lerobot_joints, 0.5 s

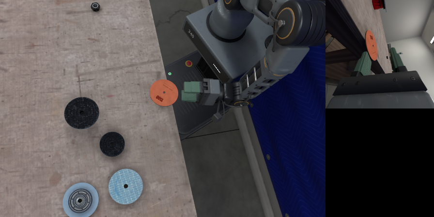R joints -62 49 132 -84 86 -85, 351 150 32, 83 -56 -7, 2 -10 100, 50. Torso joints 539. Camera 687 328 799, -28 -20 -94, -83 54 14
{"j1.pos": -61.9, "j2.pos": 48.8, "j3.pos": 132.3, "j4.pos": -84.2, "j5.pos": 85.9, "j6.pos": -84.8, "grip.pos": 53, "t1.pos": 539.3}

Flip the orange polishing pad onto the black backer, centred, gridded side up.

{"j1.pos": -61.4, "j2.pos": 55.2, "j3.pos": 129.8, "j4.pos": -86.1, "j5.pos": 87.7, "j6.pos": -85.0, "grip.pos": 53, "t1.pos": 539.3}
